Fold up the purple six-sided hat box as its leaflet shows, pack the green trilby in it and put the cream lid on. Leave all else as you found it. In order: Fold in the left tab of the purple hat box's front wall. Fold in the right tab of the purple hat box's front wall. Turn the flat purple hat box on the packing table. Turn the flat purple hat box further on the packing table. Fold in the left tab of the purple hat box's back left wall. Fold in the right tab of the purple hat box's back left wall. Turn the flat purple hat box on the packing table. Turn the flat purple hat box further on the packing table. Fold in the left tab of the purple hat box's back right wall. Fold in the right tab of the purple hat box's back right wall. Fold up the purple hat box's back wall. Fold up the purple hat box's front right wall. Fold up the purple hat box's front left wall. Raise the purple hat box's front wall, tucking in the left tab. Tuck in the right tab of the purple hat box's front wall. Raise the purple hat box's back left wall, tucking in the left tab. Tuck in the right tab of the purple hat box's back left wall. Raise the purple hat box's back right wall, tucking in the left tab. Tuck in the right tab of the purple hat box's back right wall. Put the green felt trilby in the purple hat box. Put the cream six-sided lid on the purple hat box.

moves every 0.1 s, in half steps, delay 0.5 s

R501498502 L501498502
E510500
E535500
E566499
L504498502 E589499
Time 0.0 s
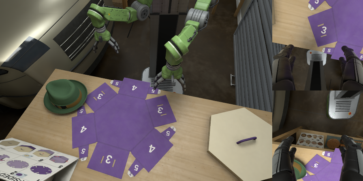C556 R436678454500600500600500491126t518426647i518574647m482574647r482426647e492642500 L528671375500600500400500509126t518574647i518426647m482426647r482574647e563624441

E593499
E574499
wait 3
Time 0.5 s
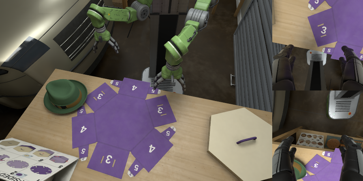C556 R436678454500600500600500491126t518426647i518574647m482574647r482426647e492642500 L528671375500600500400500509126t518574647i518426647m482426647r482574647e563624441

hold
hold
hold
hold
B500497496
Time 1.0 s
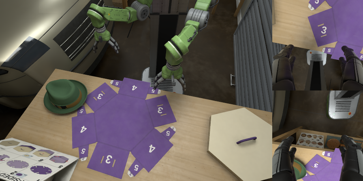C556 R436678454500600500600500491126t518426647i518574647m482574647r482426647e492642500 L528671375500600500400500509126t518574647i518426647m482426647r482574647e563624441

B501487483
R500500502 B503474465
B503464451
B503461447
B503465454
B503476469
hold
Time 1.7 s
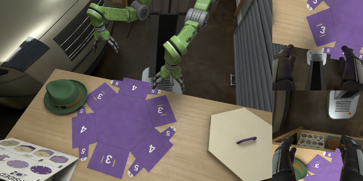C556 R434678456500600500599500489126t518426647i518574647m482574647r482426647e490642501 L524671375500600500401500511126t518574647i518426647m482426647r482574647e560624441

hold
hold
hold
hold
hold
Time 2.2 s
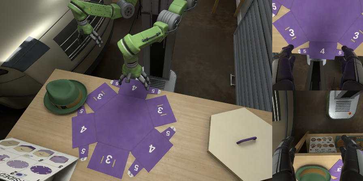C556 R404679476502600500596498473126t518426647i518574647m482574647r482426647e470642511 L480671381502600500404502527126t518574647i518426647m482426647r482574647e530624440

hold
hold
hold
hold
L504498501
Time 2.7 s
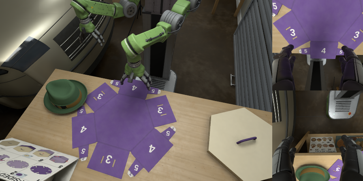C556 R409677475500600500596500473126t518426647i518574647m482574647r482426647e471642511 L485671380500600500404500527126t518574647i518426647m482426647r482574647e530624440

hold
hold
hold
hold
hold
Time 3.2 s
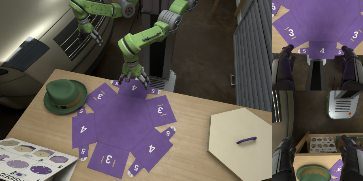C556 R407678476500600500596500473126t518426647i518574647m482574647r482426647e470642511 L483671381500600500404500527126t518574647i518426647m482426647r482574647e530624440

hold
R502498501
hold
hold
R501500502 L502500501
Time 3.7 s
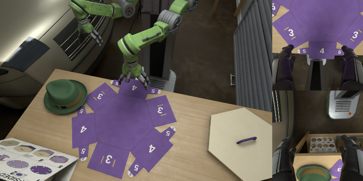C556 R407678476500600500596500473126t518426647i518574647m482574647r482426647e470642511 L482671381500600500404500527126t518574647i518426647m482426647r482574647e530623440

R502510501e500510500 L502510501e499510498
R502524501e500526500 L502526501e499526498
R504538501e500540500 L502538501e500538500
R502542501e498544501 L502540501e500542500
R502536501e498540499 L502536501e499540498
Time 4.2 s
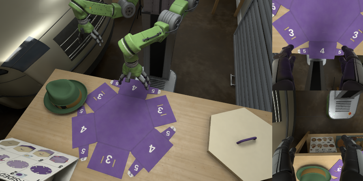C556 R407678476500600500596500473126t518426647i518574647m482574647r482426647e470642511 L482671381500600500404500527126t518574647i518426647m482426647r482574647e530623440

R502522501 L502522501e499526498
hold
hold
hold
hold
